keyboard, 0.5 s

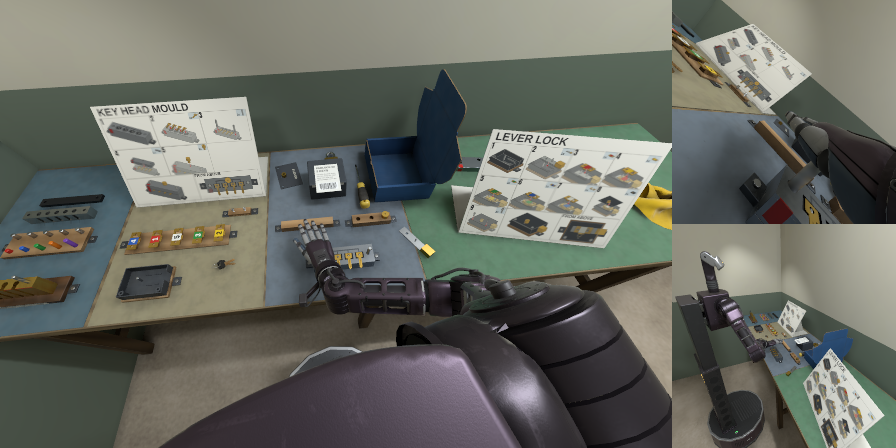R -68 652 315, -18 88 44, -32 -48 82, 25, tips 47 87 63, 22 120 81, 4 129 86, -14 119 85, -33 103 72. Base. Head -21 58. Camera 679, 0 85 53, 100 0 0

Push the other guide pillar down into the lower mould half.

> f21 w1
